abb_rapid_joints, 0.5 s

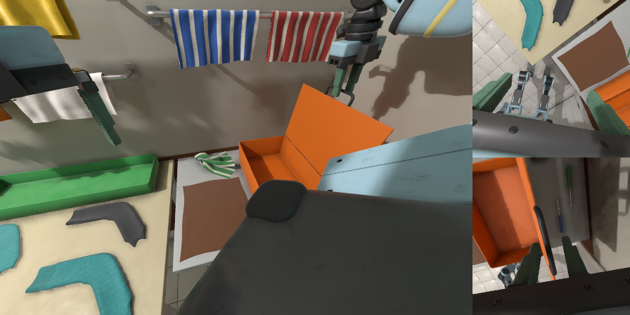R joints 74 132 -36 99 115 -105 22, 197 -636 1153, -8 -9 -99, -63 -76 12, 32. L joints 151 0 -85 74 -59 103 -101, 428 -61 1178, 0 0 -100, 0 -100 0, 110. Torso joints 387. Base. Head -54 40. Camera 171 -69 1299, 45 -62 -64, -81 -58 0
T_ROB_R: MoveAbsJ [73.7,132.3,-35.6,98.8,115.0,-104.5,22.0], vmax, fine, tool0;
T_ROB_R: g_MoveTo 32.1;
T_ROB_L: MoveAbsJ [151.4,0.4,-84.8,74.1,-59.0,103.0,-101.0], vmax, fine, tool0;
T_ROB_L: g_MoveTo 110.0;
Set_torso [386.8];
Set_base [0.0,0.0,0.0];
Set_head [-54.3,40.1];

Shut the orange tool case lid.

T_ROB_R: MoveAbsJ [73.6,132.3,-35.4,98.9,115.0,-104.5,21.8], vmax, fine, tool0;
T_ROB_R: g_MoveTo 20.1;
Set_base [-0.1,0.0,0.0];
